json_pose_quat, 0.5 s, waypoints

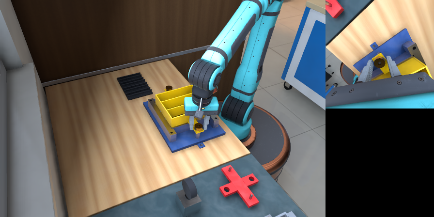R 477 64 73, 0 0 -100, 73 -69 0, 39. Camera 1054 467 765, -53 -54 -66, -71 70 0
{"arm": {"position": [0.477, 0.064, 0.073], "rotation": [0.001, 0.918, 0.396, -0.001], "gripper": 0.039}}

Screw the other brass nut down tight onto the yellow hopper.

{"arm": {"position": [0.478, 0.064, 0.074], "rotation": [0.002, 0.534, 0.846, 0.000]}}
